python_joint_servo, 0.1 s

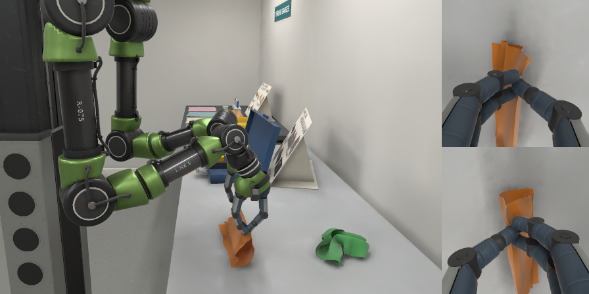R joints -28 -7 118 -12 -79 -160, 418 -65 913, -10 -1 -100, -99 -10 10, 0, tips 0 -5 145, 12 5 147, -12 1 146. L joints -22 -12 123 -16 -80 -154, 400 115 913, -10 0 -99, 99 10 -10, 0, tips 0 5 145, 12 -4 147, -12 -4 146. Torso joints 689. Base. Camera 355 -984 1351, -1 97 -24, 100 1 1
right.servo_j([-0.483, -0.120, 2.060, -0.218, -1.379, -2.785])
right.gripper.move(0.000)
right.move_thumb(0.000, -0.005, 0.145)
right.move_index(0.012, 0.005, 0.147)
right.move_middle(-0.012, 0.001, 0.146)
left.servo_j([-0.390, -0.204, 2.140, -0.275, -1.404, -2.684])
left.gripper.move(0.000)
left.move_thumb(0.000, 0.005, 0.145)
left.move_index(0.012, -0.004, 0.147)
left.move_middle(-0.012, -0.004, 0.146)
torso.move(0.689)
base.move(0.000, 0.000, 0.000)

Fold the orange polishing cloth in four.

right.servo_j([-0.438, -0.039, 1.913, -0.177, -1.346, -2.817])
right.move_thumb(0.000, 0.015, 0.134)
right.move_index(0.012, -0.013, 0.138)
right.move_middle(-0.012, -0.014, 0.138)
left.servo_j([-0.329, -0.127, 2.001, -0.225, -1.370, -2.727])
left.move_thumb(0.000, -0.017, 0.133)
left.move_index(0.012, 0.014, 0.138)
left.move_middle(-0.012, 0.012, 0.138)
